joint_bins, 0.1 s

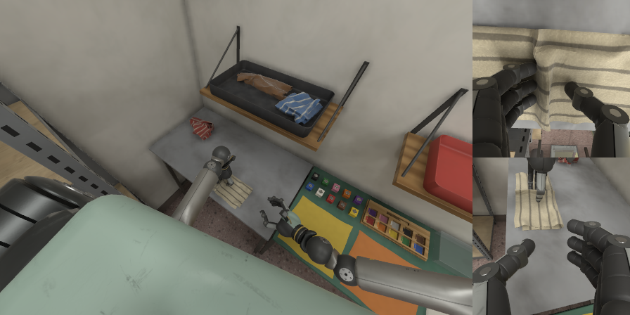R joints 51 44 -123 111 30 -14 121, 394 -1 130, 46 76 -46, 89 -39 25, 40, tips 0 -30 145, 23 28 147, 0 28 147, -23 28 147. L joints 4 1 2 86 -3 -90 74, 486 252 19, -1 1 -100, -29 -96 -1, 34, tips 0 26 144, 23 -26 146, 0 -26 146, -23 -26 146. Torso joints 853. Base. Head 23 54. Camera 121 27 829, 53 23 -81, 39 -92 0

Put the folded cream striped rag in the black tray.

128 128 128 128 128 128 128 83 128 128 128 128 128 128 128 128 128 128 128 128 128 128 128 128 128 128 128 30 128 128 128 128 128 128 128 128 128 128 128 128 128 128 128 128 128 128
